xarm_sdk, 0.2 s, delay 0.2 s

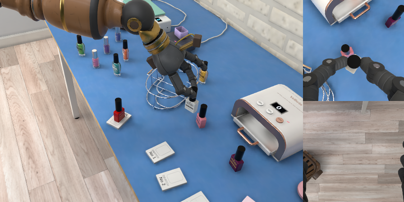R 692 -246 365, 18 23 -96, 75 -67 -2, 126, tips 0 -75 145, 23 74 147, 0 74 147, -23 74 147. L 640 498 151, 61 9 -79, 6 -100 -7, 14, tips 0 17 145, 23 -79 145, 0 -14 147, -23 -79 145. Camera 699 -84 628, -20 71 -68, 95 30 3
right.set_servo_cartesian([691.8, -245.7, 365.1, -178.9, -16.9, 48.0])
right.set_gripper_position(850)
right.move_thumb(0.0, -75.3, 145.1)
right.move_index(23.0, 73.6, 146.7)
right.move_middle(0.0, 73.6, 146.7)
right.move_ring(-23.0, 73.6, 146.7)
left.set_servo_cartesian([640.2, 498.4, 151.3, -174.9, -37.7, 0.6])
left.set_gripper_position(93)
left.move_thumb(0.0, 17.4, 145.0)
left.move_index(23.0, -79.4, 144.6)
left.move_middle(0.0, -14.1, 146.5)
left.move_ring(-23.0, -79.4, 144.6)

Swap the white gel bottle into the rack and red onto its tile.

right.set_servo_cartesian([692.1, -246.0, 364.8, -179.0, -17.0, 48.0])
left.set_servo_cartesian([574.9, 564.5, 154.7, -174.9, -37.7, 10.5])
left.set_gripper_position(0)
left.move_thumb(0.0, 7.8, 142.0)
left.move_index(23.0, -78.7, 145.0)
left.move_middle(0.0, -0.5, 140.9)
left.move_ring(-23.0, -78.7, 145.0)
